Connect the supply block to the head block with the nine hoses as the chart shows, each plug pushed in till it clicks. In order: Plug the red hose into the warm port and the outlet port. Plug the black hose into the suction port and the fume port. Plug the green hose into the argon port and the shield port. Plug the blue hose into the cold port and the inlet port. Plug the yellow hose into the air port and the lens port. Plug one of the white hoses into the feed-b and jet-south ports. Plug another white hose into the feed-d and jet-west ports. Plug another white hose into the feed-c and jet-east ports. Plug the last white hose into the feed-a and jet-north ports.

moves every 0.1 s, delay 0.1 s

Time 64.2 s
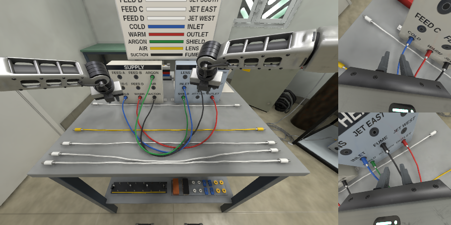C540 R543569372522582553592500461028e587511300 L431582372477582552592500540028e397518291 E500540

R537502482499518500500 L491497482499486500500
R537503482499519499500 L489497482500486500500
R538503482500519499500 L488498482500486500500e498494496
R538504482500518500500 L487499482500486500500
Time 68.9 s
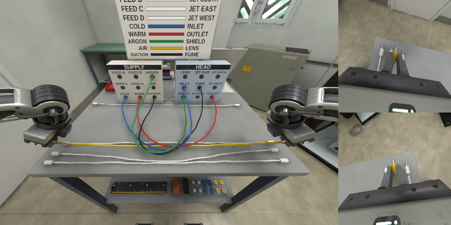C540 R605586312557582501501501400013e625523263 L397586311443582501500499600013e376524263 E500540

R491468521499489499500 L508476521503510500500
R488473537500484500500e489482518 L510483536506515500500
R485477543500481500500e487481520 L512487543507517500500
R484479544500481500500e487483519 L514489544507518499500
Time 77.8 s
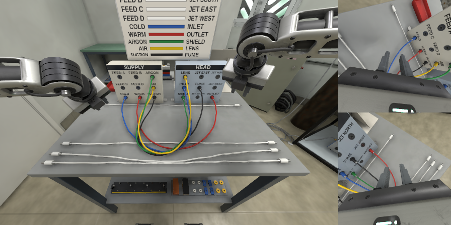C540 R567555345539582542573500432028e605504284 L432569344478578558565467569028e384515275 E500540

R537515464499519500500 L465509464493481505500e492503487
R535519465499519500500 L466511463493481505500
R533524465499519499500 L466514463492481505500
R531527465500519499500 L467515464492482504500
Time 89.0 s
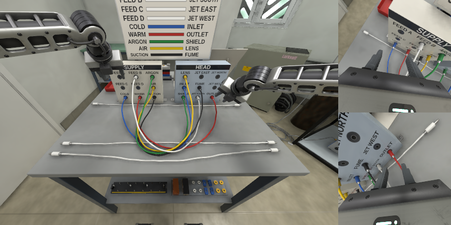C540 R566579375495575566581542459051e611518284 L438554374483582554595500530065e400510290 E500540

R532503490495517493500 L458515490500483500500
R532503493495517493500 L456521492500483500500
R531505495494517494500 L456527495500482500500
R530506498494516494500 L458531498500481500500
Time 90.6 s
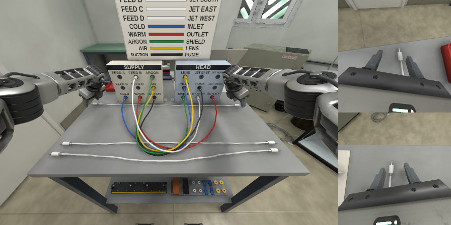C540 R600595386555582514526499403051e577535308 L390595387447582520535500594065e418537305 E500540

hold
hold
hold
hold
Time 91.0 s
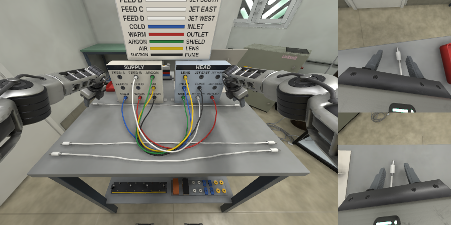C540 R600595387555582514525500403051e575536308 L390595388447582521535499594065e419537306 E500540

R500507500 L500507500
R500514500 L500514500
R500516500 L501516500
R500512500 L501513500
R500507500
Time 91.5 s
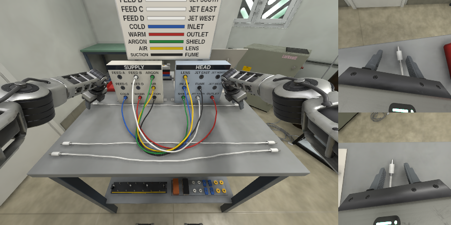C540 R600600386555582514525500403051e574539308 L390600388447582521535500594065e420540306 E500540

R500503500 L500503500
hold
R500500500500500500460 L500500500499500500460
R500500500500500500460 L500500500499500500460
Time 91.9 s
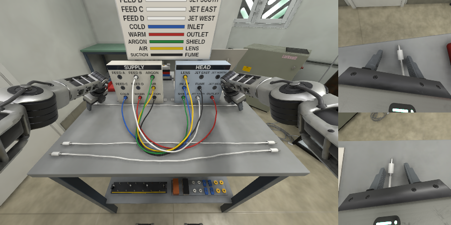C540 R600601387555582515525500403051e573540308 L391602388447582521535499594065e421541306 E500540

R500500500500500500460 L500500500500500500460
R501500500500500500479 L500500500500500500468
hold
hold
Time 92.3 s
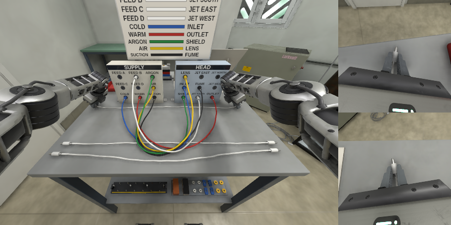C540 R600601387555582515525500403013e573540308 L391602388447582520535500594014e422542307 E500540

R500500500
hold
hold
R500499499 L499498499
R500491494 L499491494
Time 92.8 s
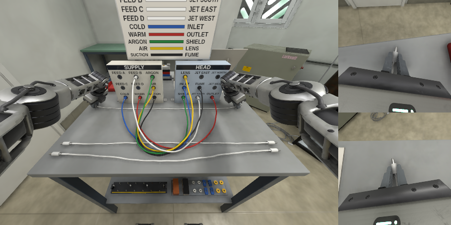C540 R600601387555582515525500403013e573540308 L391602388447582520535500594013e422542307 E500540

R501482487 L500483487
R501479477 L500479475
R500482469 L500481467
R500484462 L500483460e459475473
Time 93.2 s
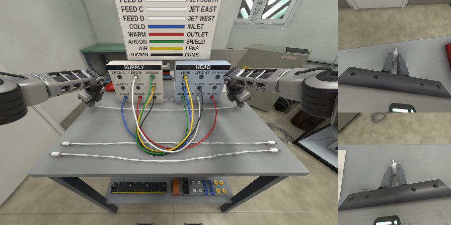C540 R600595380555582515526500403013e584531305 L391595381447582520536500593013e410534302 E500540

R501486455 L500486454e461479469
R501489450 L500490447e462484465
R500493447 L499493445
R500496446e533496469 L499496444
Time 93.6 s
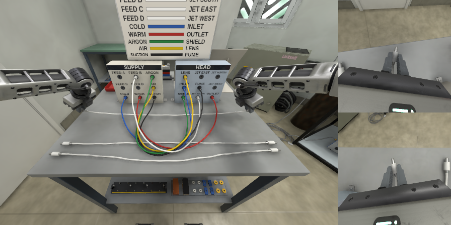C540 R600589361555582516526501403013e601521294 L391589361447582521536500593013e393525289 E500540

R501497446e531503469 L499497444
R502498447e528503468 L500498444
R501498447 L500498445
R501498446 L499499445
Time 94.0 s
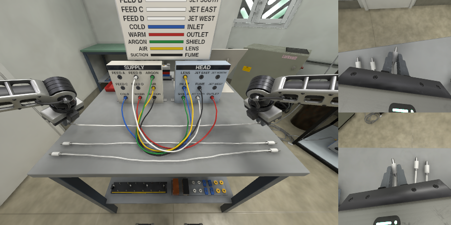C540 R600588338555582515526501403013e615521280 L391588338447582521536499593013e380525272 E500540

R501496446 L499497445500499501500
R502495447 L499495444
R502491448 L499491445
R500485461499499499500 L500485459500501500500
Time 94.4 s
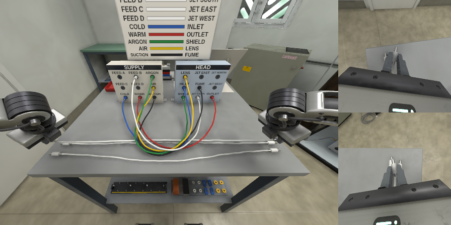C540 R600586315555582515526501403013e624524265 L392586314447582521535499594013e373530253 E500540

R498478491499494499500 L504478491501505500500
R496476521499489499500 L506476521503508499500
R495480537499485499500e495485511 L508480537505512498500
R495486541500482500500 L509486541506514497500
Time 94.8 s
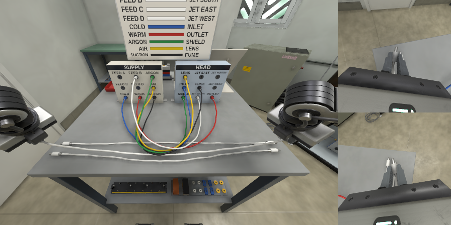C540 R599577315553582521537500407013e626524259 L394577313450582528543495590013e371532245 E500540

R493488541501481500500 L511488542507515496500
R491490542501480500500 L515489542507515496500e503490513
R489491542500480500500 L518491542507516495500e504489514
R487492541500480500500 L521492541506516495500
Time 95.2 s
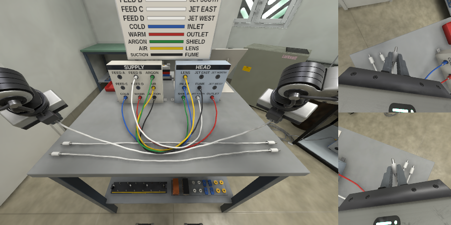C540 R595573332546582535561500421013e624520264 L399573331462581545560485578013e372529251 E500540

R485493540500481500500 L525493540506516494500
R482494539501481500500 L529493540506517493500
R480495538501480500500 L532493540506517493500
R478496537500480501500 L535494538506517493500
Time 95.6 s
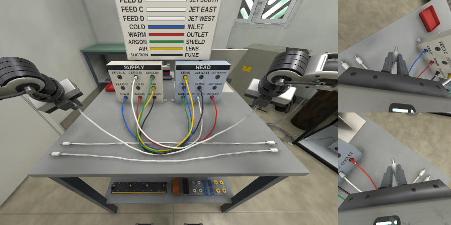C540 R588570349535582546580499440013e620517271 L410570348482579558575473560013e375525258 E500540

R477498537500481501500 L538495536505518492500
R476500535501481500500 L539496535505518492500e511493522
R475501533501481500500e486497518 L540496534504518491500e514493524
R475502532500482500500e485498518 L541496533504517491500
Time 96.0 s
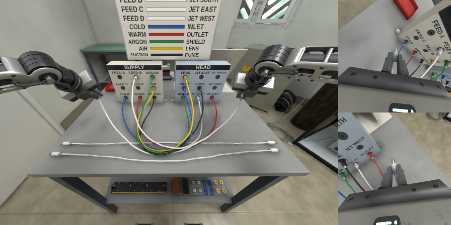C540 R579569364520582554594500465013e614516279 L426568363506575565584461538013e379522268 E500540

R475505530500483500500e485501518 L542498531503517491500
R476508529500483501500e485505518 L542503530503517491500
R479509529500483501500e485506517 L542508530502518491500
R484510528501486500500 L539513529502516491500
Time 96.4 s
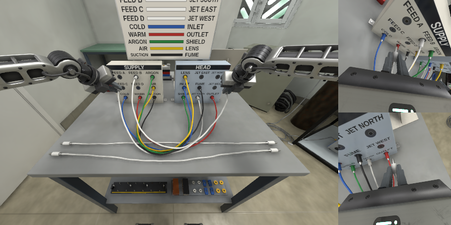C540 R568571377506582557600500490013e608516287 L443568376532570564585449515013e386522279 E500540

R489511523501492500500 L532517524501512493500
R493510517 L525518518501508495500
R497508512 L517515513
R499505508 L510511508
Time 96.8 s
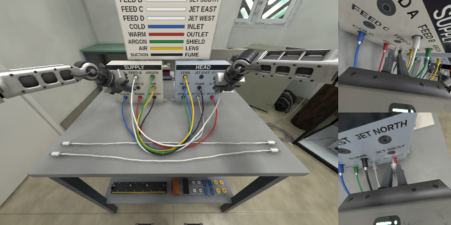C540 R564576386500582557600500500013e602519293 L456575385548566558581441501013e394529290 E500540

L504506503
hold
hold
hold
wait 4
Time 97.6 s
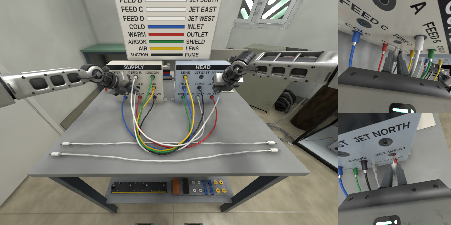C540 R564577388500582558600500500013e600520295 L458577387548566558581441501013e397530293 E500540

hold
hold
R500501500
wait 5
R501500499496499500500 L500500501500501500500
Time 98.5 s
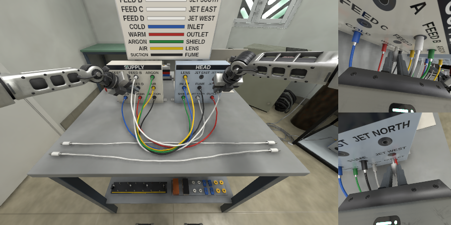C540 R564577388500582558600500500013e600520295 L458577387548566558581441501013e397530293 E500540

R500500499494499500500 L500500502
R499500502495500500500 L500500504
R500500505 L500500506
R500500508 L500500508
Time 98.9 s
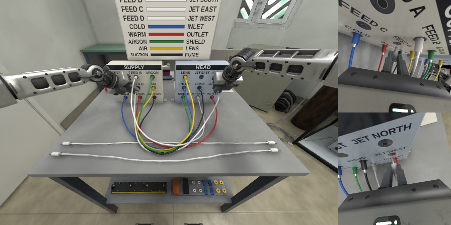C540 R564577388500585552600500500013e598520296 L458577388548566558581441500013e397531293 E500540

R500500509 L501500509
R500500511 L500500511
R500500513 L500499514
R500500515501499500500 L499499516501499500500
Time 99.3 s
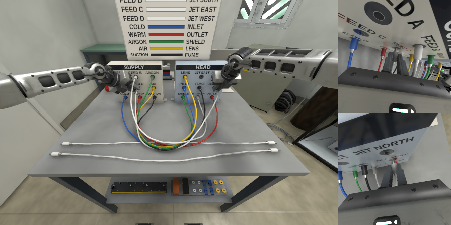C540 R564577392500586552600500500013e595521299 L458577392548567557581441500013e400532296 E500540

R500500517502499500500 L499499518
R499500514503500500500 L499499515
hold
L499499510503498500500
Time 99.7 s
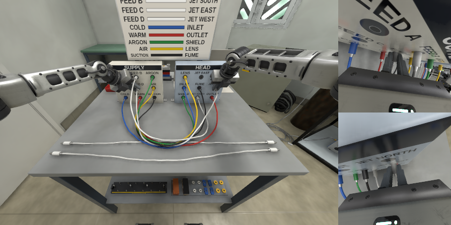C539 R564577395500586551600500500013e592523301 L458577395548567556581441501013e403534299 E500540

hold
hold
R500500503501500500500 L499499504501499500500
R500500498 L499500499500500500500
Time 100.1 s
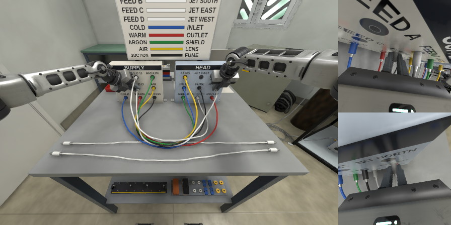C539 R564577395500586551600500500013e592523301 L458577395548567556581442501013e403534299 E500540

R500500497500500500500 L499500498
L499500498
hold
hold
R500500498500500500512 L499500498500500500511
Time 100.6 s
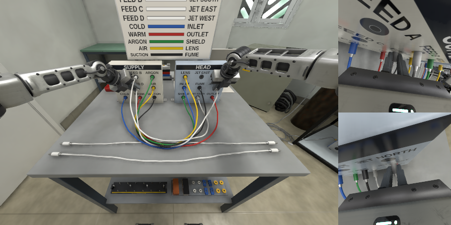C540 R564577394500586552600500500013e593522300 L458577394548567556581441500013e402533297 E500540

hold
hold
hold
hold
hold
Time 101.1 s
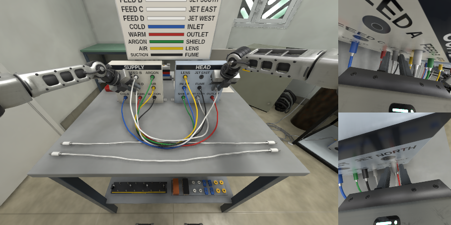C540 R564577394500586552600500500025e593522300 L457577393548567556581441500024e402533297 E500540

R500495493 L495493493
R501490485 L489486485500499501500
R503486476500505500500 L482481475500493501500
R504486471500511500500 L479481469500486502500
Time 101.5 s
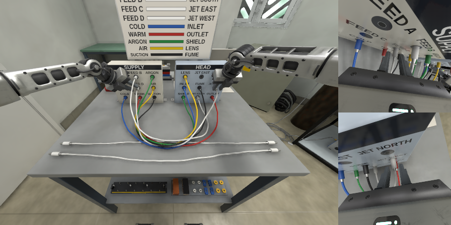C540 R564574389500586552600500500025e596520298 L454573389546567557582442502024e398531294 E500540

R506488468500514500500 L477485466499482504500e477472472
R507491467500516500503 L477489466498482506504e482475474
R509494466500517500500 L477494465498482507500
R509496466501517500500 L477497465497482508500
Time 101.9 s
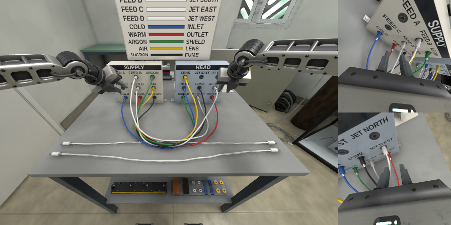C540 R567570376512585551598500478028e603515291 L445567375526570566582448523028e388521282 E500540

R511498466501518499500e510491486 L477499465497482508500
R512500466500518499500e508490487 L478501465497482507500
R512501466500518500500e509495488 L477504464496482507500
R513502466500518500500 L477505464495482507500
